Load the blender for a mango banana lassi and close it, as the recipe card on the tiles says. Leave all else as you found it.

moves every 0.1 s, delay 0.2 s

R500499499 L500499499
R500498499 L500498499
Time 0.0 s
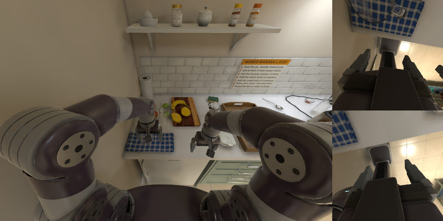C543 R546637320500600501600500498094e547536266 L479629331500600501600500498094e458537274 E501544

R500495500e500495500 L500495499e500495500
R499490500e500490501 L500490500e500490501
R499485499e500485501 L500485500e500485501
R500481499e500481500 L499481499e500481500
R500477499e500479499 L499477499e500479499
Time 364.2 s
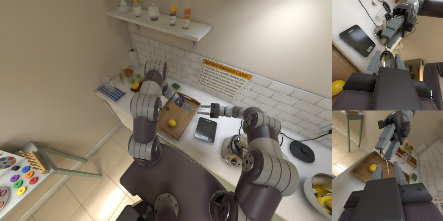C556 R554658360411534532506440580034e585592295 L543658357582543462497437423041e490572346 E535556

R524490490
R525489489 L500499498
R525489489
R525490490
R519492492
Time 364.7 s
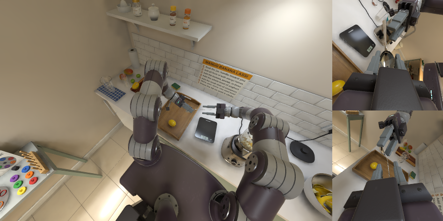C556 R565654356411534532506440580034e591590291 L543658357582543462497437423041e489572346 E535556

R508496495
hold
hold
hold
hold
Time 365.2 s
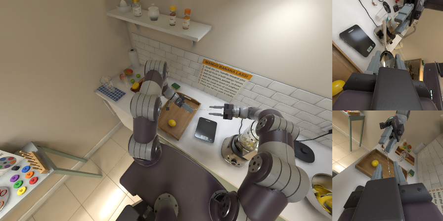C555 R571652354411534532506440580034e594590290 L543658357582543462497437423041e489572346 E535556

R500499499
hold
R499499499
hold
hold
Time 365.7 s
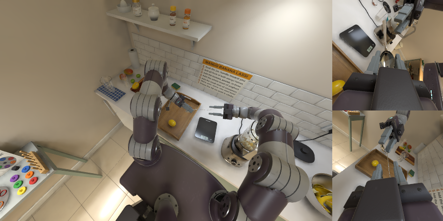C555 R571652354411534532506440580034e594590290 L543658357582543462497437423041e489572346 E535556

hold
R505487498499506502500 L495500504508498501500
R510475498498513503503 L489502510516497502500
R511471496497515503500 L485503511518496503500
R511471495496515503500 L484502511518494503500
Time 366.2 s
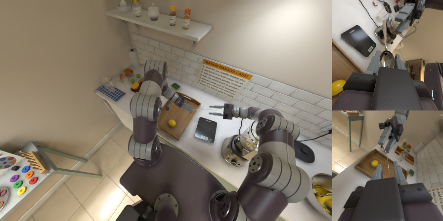C556 R572648354413532537512441580034e594584286 L541659358582547467499443418041e487570344 E535556

R511472496496515503500 L481502514518493504500
R512475497496515502500 L479503516517493504500
R514477496496514503500 L477504518515491505500
R514479495496514503504 L475504519514489505500
R514481494497515503500 L472504520513487504500
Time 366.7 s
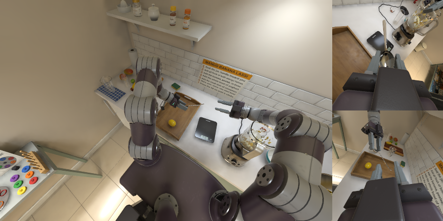C555 R579634353426532559538448576037e592568277 L531661367581558494513474404041e481564340 E535556

R514483492497515504500 L469504520511485503500
R515486491497514504500e497490491 L467505519508483503500e486503490
R517488491497514504500e495488484 L465506519506482503500e493503494
R518490489497515505500 L465505518505481502500
R518492488498515505504 L464505517504481502500
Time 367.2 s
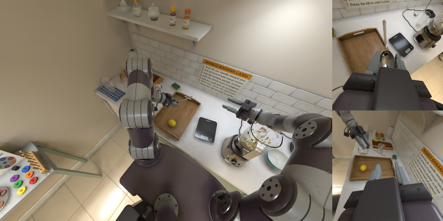C555 R588624350442531576562456565041e589558267 L515663379573562528540494408041e473564335 E535556

R519493487498514505500 L463506515503481502500
R520494486498514505500 L463506514502481501500
R520495486498515505500 L463506513501480500500
R520496485497515504500e497494493 L463506512501480501500e491507493
R521497484497515505500 L463506511501480501500
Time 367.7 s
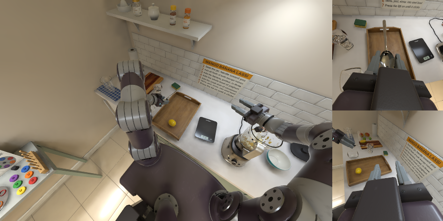C555 R598620343463530588582466546045e586553259 L495667388557561555569500428041e466566334 E535556

R521497483498515505503 L463506510501480500500
R521498483498515505500 L463506509500481500500
R521498483497514505500 L463505509500481501500
R520498483497514504500 L463506507500480501500
R520498483498515504500 L463506506500480500500
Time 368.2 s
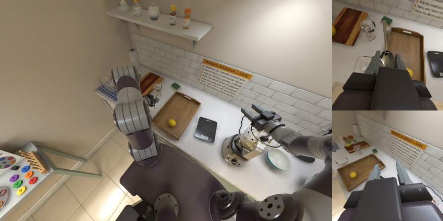C555 R609619336484531594594475524048e584549253 L476671393536561570589501454041e462569332 E535556

R520498482498515505500 L463506506500480500500
R521499481498515505503 L463507505500480500500
R520499481498515504500 L463506504500480501500
R520499480498515504500 L464506503500481501500
R520498480498515505500 L464507502500481500500
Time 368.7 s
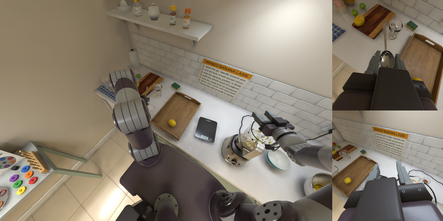C555 R620619326507535594599485498051e581546247 L456675397508562578599502488041e459573332 E535556

R520498480497515505500e494492494 L463507502500480500500
R520499480497515504500e495492495 L464506502500480500500
R520500479498515504500e495494495 L465506501500480500500
R520500478498515504500e494495495 L465507499499480499500
R520499478498515505500e496493496 L466507498498481499500
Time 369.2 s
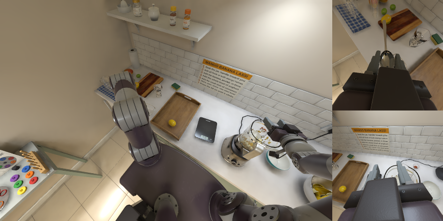C555 R631619316529540587595493471051e578543243 L436680399480563575597502524041e457578334 E535556

R520499478498516505500e496494497 L466507498497481498500e497508504
R518500479498514504500e495496497 L467507497497481497500
R511499487499509502500e497497498 L469507496496482496500
L471506496496483496500
L482504498498489497500
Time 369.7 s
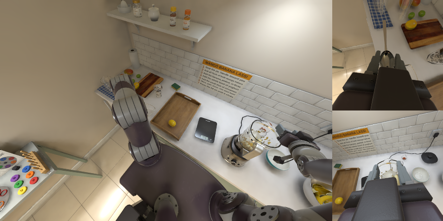C555 R642620304548546574584500446051e575541240 L417686397458567561583501556041e454583337 E535556

hold
hold
hold
hold
hold
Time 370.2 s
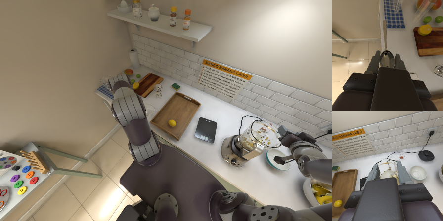C555 R643620304551547573582500443051e575540240 L409688397452571551572500569041e451585339 E535556

R501500498 L499498499
hold
hold
hold
B496499500
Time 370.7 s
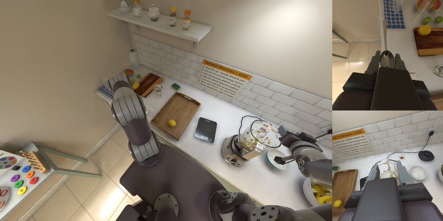C555 R643620303550547573582500443051e575540240 L408688397452571551572500569041e451585339 E535556

L500499499 B483497500
B468495500
R497496491 B459493500
B457492500
B463493500
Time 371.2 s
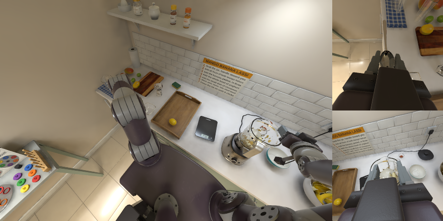C556 R642621302550547572582500443051e573540236 L407689395451571550572501569041e449585335 E535556

B478496500
B494499497
B501500488
B502499475
B502497461
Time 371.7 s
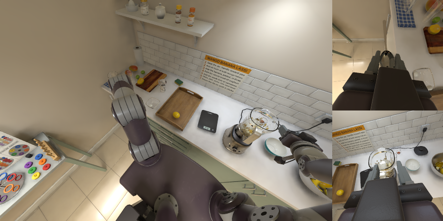C555 R644619305551546573582500443051e578541246 L409687399452571552573499569041e453585344 E535556

B501496450
B500496441
B500495433
B501494428
B502495426
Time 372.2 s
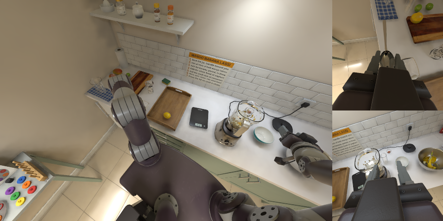C555 R643620303551546573582500443051e576540239 L408688397452571551572500569041e454585341 E535556

B502495427
B501495430
B501496435
L500497496 B501496443
B501496453
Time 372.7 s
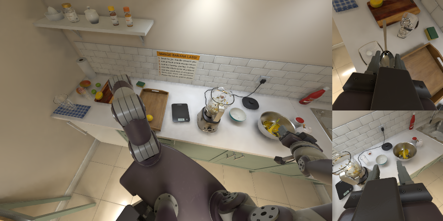C556 R643620303550547573582500443051e575540239 L408688396451571551572500569041e451585338 E535556

B501497464
B500499477
B500500490
B501500492
B501499482
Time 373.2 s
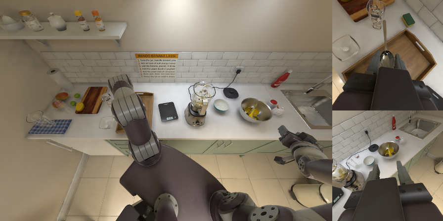C555 R643620304550547573582500443051e575540241 L408688397451571551572500569041e450585339 E535556

B501498468
B502498456
B504497445
B504497437
B504496431
